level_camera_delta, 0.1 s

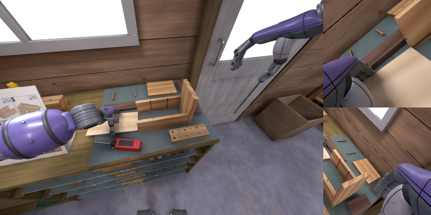R 249 164 282, 0 100 0, -57 0 82, 62, tips 15 8 124, 21 85 126, 4 85 125, -12 86 122. L -240 475 311, -2 100 0, 10 0 -99, 96, tips 15 20 119, 21 -110 121, 2 -109 124, -12 -109 121. Base. Head 0 49. Camera 500, 0 75 66, 100 0 0

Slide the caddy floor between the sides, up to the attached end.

R500500501500500500501t500500500i500500500m500500500r500500500 L499505497496501499500t499495501i500505502m501507502r500503501 B500500500 E499499
